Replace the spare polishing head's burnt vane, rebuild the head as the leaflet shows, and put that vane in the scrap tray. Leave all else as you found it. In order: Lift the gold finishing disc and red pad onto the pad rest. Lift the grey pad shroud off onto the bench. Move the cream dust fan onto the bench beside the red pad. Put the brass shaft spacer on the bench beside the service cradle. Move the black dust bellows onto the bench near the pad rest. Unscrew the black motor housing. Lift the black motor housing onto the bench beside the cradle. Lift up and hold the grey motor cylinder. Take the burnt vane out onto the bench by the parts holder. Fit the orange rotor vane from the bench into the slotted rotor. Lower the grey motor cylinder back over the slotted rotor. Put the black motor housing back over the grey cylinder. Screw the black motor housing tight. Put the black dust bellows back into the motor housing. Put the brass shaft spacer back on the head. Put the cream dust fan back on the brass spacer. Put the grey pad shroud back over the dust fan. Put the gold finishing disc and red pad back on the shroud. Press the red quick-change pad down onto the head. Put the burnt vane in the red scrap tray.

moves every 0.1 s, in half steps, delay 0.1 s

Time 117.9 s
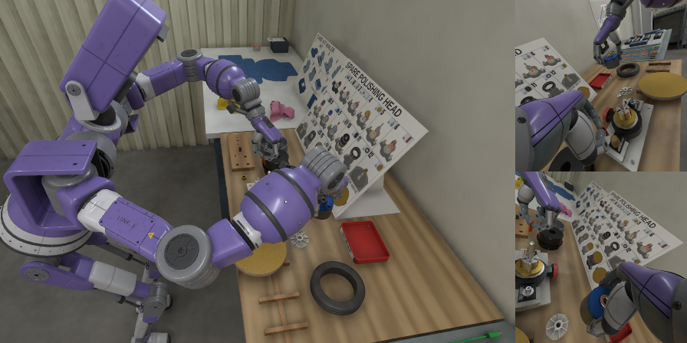C541 R544643379500600500558500581051t515510624i524576625m506576625r490543555e472618321 L509652431490598481411500546000t518463606i519449608m507455565r490458558e444605510

L521518446500480498500e533496458
L512516471500488498500t500496499i501504497
hold
L500504500
L500502502
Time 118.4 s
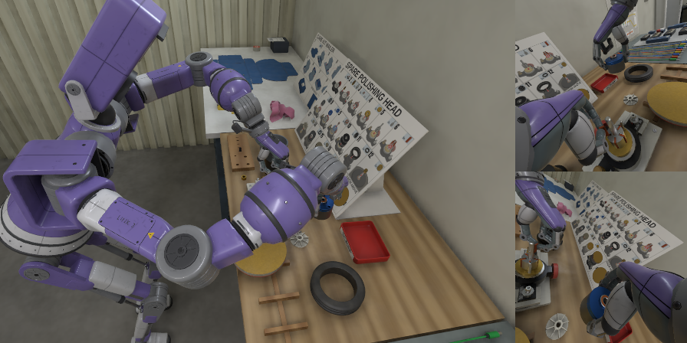C541 R544643379500600500558500581051t515510624i524576625m506576625r490543555e472618321 L514655418494598479405501532000t517463606i519449608m507455565r490458558e452604500

hold
hold
hold
L502502502501496494500
L502504502501494488500
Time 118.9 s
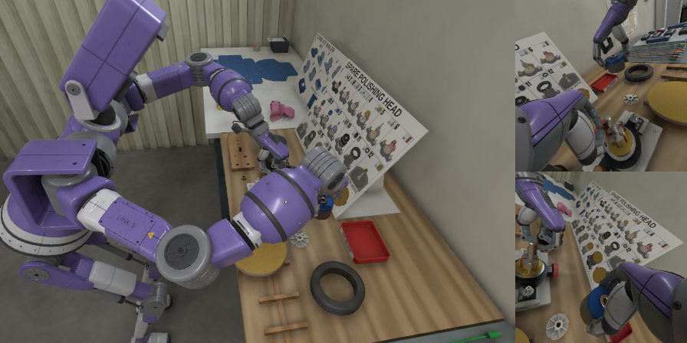C541 R544644379500600500558500581051t515510624i524576625m506576625r490543555e472618321 L514655418494598479405501532000t517463606i519449608m507455565r490458558e452604500

L500502500501494490500
L500502500500498496500
L500502500
L500506500
L498506500
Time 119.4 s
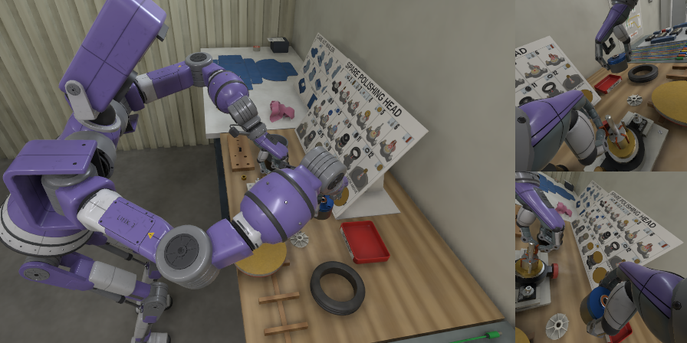C541 R544644379500600500558500581051t515510624i524576625m506576625r490543555e472618321 L515656419500598480405506529000t517463606i519449608m507455565r490458558e452605500

L498506500
L500504500
hold
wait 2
L498504498
L498510498
